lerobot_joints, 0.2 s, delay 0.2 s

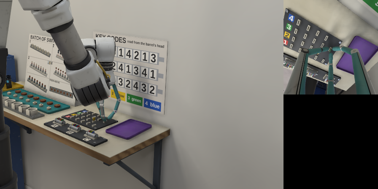R joints 27 4 -45 88 22 -104 141, 515 -2 28, 0 0 -100, -8 -100 0, 16, tips 0 -14 199, 12 7 199, -12 8 200. Torso joints 525. Camera -488 -880 524, 79 55 -28, 58 -82 3
{"j1.pos": 26.9, "j2.pos": 3.8, "j3.pos": -45.4, "j4.pos": 88.2, "j5.pos": 21.7, "j6.pos": -104.2, "j7.pos": 141.5, "grip.pos": 9, "thumb_x.pos": 0.0, "thumb_y.pos": -14.5, "thumb_z.pos": 199.1, "index_x.pos": 12.0, "index_y.pos": 6.8, "index_z.pos": 199.0, "middle_x.pos": -12.1, "middle_y.pos": 7.5, "middle_z.pos": 199.5, "t1.pos": 525.3}

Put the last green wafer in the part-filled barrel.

{"j1.pos": 26.9, "j2.pos": 3.9, "j3.pos": -45.6, "j4.pos": 88.3, "j5.pos": 21.9, "j6.pos": -104.2, "j7.pos": 141.2, "grip.pos": 7, "thumb_x.pos": 0.0, "thumb_y.pos": -12.5, "thumb_z.pos": 199.1, "index_x.pos": 10.0, "index_y.pos": 5.8, "index_z.pos": 199.0, "middle_x.pos": -10.1, "middle_y.pos": 5.5, "middle_z.pos": 199.5, "t1.pos": 525.3}
